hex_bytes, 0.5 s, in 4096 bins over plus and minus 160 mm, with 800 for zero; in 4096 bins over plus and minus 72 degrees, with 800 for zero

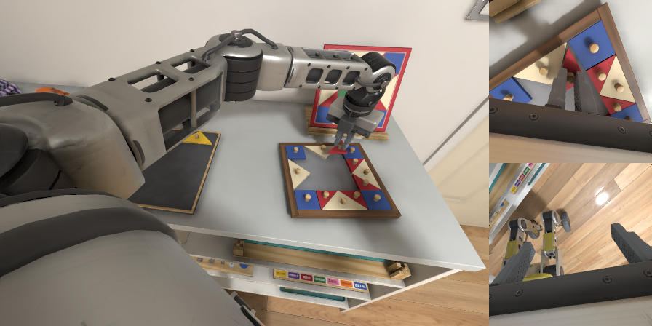R 377 187 -84, 0 100 0, 78 0 -63, 110. L 276 381 427, 9 99 10, 72 0 -69, 12. Base. Head 39 47. Camera 1246, 0 74 68, 100 0 0

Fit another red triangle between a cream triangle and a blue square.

8008008008008008000007F480B85B8037FC7EFFED800800800800800
